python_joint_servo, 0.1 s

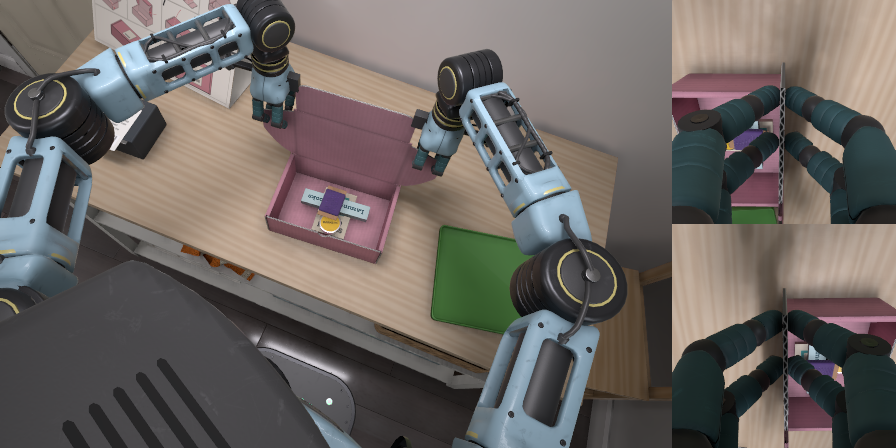R joints 91 15 -91 56 91 -90 -144, 593 -103 196, -1 0 -100, -100 -7 1, 0, tips 19 -7 131, 19 8 131, -19 8 131, -19 -7 131. L joints 86 34 -82 72 85 -94 -138, 571 198 197, -1 0 -100, 100 7 -1, 0, tips 18 7 132, 19 -9 132, -19 -11 131, -19 7 131. Torso joints 727. Base. Camera 137 -57 862, 37 9 -92, 37 -93 6
right.servo_j([1.583, 0.263, -1.583, 0.974, 1.590, -1.573, -2.505])
right.gripper.move(0.000)
right.move_thumb(0.019, -0.007, 0.131)
right.move_index(0.019, 0.008, 0.131)
right.move_middle(-0.019, 0.008, 0.131)
right.move_ring(-0.019, -0.007, 0.131)
left.servo_j([1.498, 0.585, -1.440, 1.262, 1.487, -1.643, -2.403])
left.gripper.move(0.000)
left.move_thumb(0.018, 0.007, 0.132)
left.move_index(0.019, -0.009, 0.132)
left.move_middle(-0.019, -0.011, 0.131)
left.move_ring(-0.019, 0.007, 0.131)
torso.move(0.727)
base.move(0.000, 0.000, 0.000)

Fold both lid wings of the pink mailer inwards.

right.servo_j([1.583, 0.265, -1.583, 0.977, 1.590, -1.574, -2.495])
right.move_thumb(0.019, 0.011, 0.121)
right.move_index(0.019, -0.017, 0.116)
right.move_middle(-0.019, -0.017, 0.116)
right.move_ring(-0.019, 0.016, 0.117)
left.servo_j([1.498, 0.587, -1.440, 1.265, 1.488, -1.644, -2.397])
left.move_thumb(0.018, -0.005, 0.124)
left.move_index(0.019, 0.016, 0.118)
left.move_middle(-0.019, 0.010, 0.120)
left.move_ring(-0.019, -0.014, 0.119)
